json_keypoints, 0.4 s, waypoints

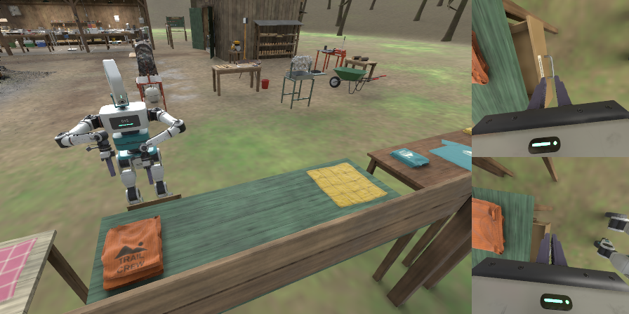R 552 -98 1011, 21 0 -98, -98 -1 -21, 6. L 529 110 863, 37 0 -93, -93 -2 -37, 22. Base. Camera 1860 266 1884, -78 29 -55, 35 94 1
{"right": {"points": [526.5, -98.3, 1128.2, 564.3, -98.3, 1013.6, 539.2, -98.6, 1008.2]}, "left": {"points": [484.8, 109.4, 974.1, 510.0, 109.4, 854.9, 548.9, 110.2, 870.6]}, "base": [0.0, 0.0, 0.000]}

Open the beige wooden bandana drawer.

{"right": {"points": [526.4, -98.2, 1128.2, 565.3, -98.2, 1013.8, 538.1, -98.6, 1007.9]}, "left": {"points": [488.9, 110.8, 873.4, 519.7, 110.7, 755.2, 561.2, 111.5, 774.9]}}
